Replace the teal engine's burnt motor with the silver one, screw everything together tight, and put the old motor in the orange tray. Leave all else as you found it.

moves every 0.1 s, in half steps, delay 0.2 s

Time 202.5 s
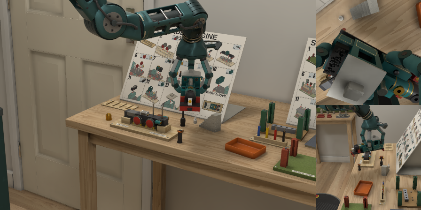C519 R520617633500600500499500400078t500434652i534520652m468518652e462558582

R453502514498462502500i469494489m532493488
R453500514500464502500i468494489m532493488
R453500514500464502500i469494489m532493488
R455500513500464500500i469494490m532493488
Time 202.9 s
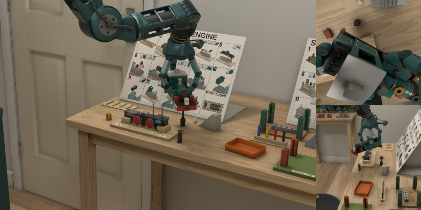C519 R510618636500600500525500403078t500434652i534519652m468518652e459560583

R455502515500464500500i469494489m532493488
R453502512500464500500i468494489m532493488
R453502514500462502500i468494489m532493488
R455500515498462502500t501514500i469494489m532493488
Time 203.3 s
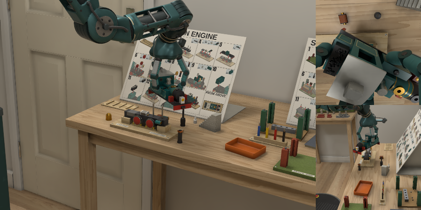C519 R501619639500600500550500413078t500434652i534519652m468518652e456561584

R455500515498464500500t501514500i469494489m532493488
R455500513500464500500t501514500i469494489m532493488
R455502513500464502500t501514501i468494489m532493488
R460502511500468502500t501514501i468494489m532493488
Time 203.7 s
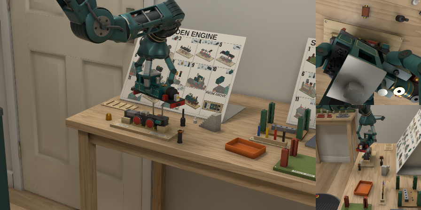C519 R492619641500600500571500429077t500434652i534519652m468518652e454561586

R466500510500474500500t501514501i468494489m532493488
R474504508500480500500t501514501i469495489m532493488
R485510504500488500500t501514501i469495489m532493488
R492514501500494500500t501514501i468494489m532493488
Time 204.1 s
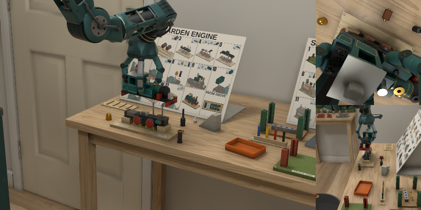C519 R485620644500600500583500445078t500434652i534519652m468518652e452561588

R496514499t501514501i468494489m532493488
R498512500t501514501i468494489m532493488
Rt501514501i469495489m532493488
Rt501514501i469495489m531493488
